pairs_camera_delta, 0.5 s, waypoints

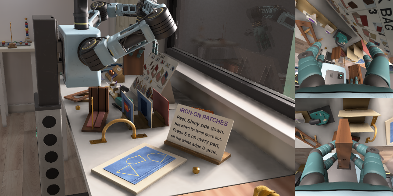R -62 -203 1527, -28 93 23, 30 31 -90, 21, tips 19 -18 131, 19 19 131, -19 18 131, -19 -18 131. L -14 -259 1827, -21 97 -8, 91 16 -39, 107, tips 19 62 131, 19 -62 131, -19 -62 131, -19 61 131. Base. Camera 603, 3 -95 -32

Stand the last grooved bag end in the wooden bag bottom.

R: position x=+0 y=+0 z=+0 grip=-15 thumb thumb_x=+0 thumb_y=+11 thumb_z=-4 index index_x=+0 index_y=-21 index_z=-9 middle middle_x=+0 middle_y=-20 middle_z=-9 ring ring_x=+0 ring_y=+18 ring_z=-7 | L: position x=+0 y=+0 z=+0 grip=+1 thumb thumb_x=+0 thumb_y=-1 thumb_z=+0 index index_x=+0 index_y=+0 index_z=+0 middle middle_x=+0 middle_y=+0 middle_z=+0 ring ring_x=+0 ring_y=+0 ring_z=+0 | base forward=-51 left=-19 turn_left=-5.2
